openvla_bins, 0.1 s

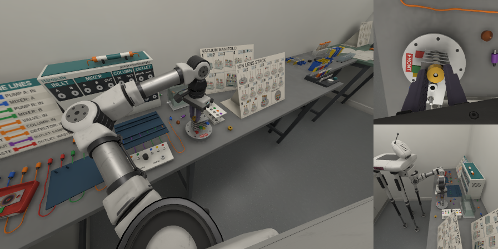R 38 -36 582, 0 70 72, -71 -50 49, 24. Base. Camera 506, 0 -70 -72

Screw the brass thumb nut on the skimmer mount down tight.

128 128 128 128 128 128 90 128 128 128
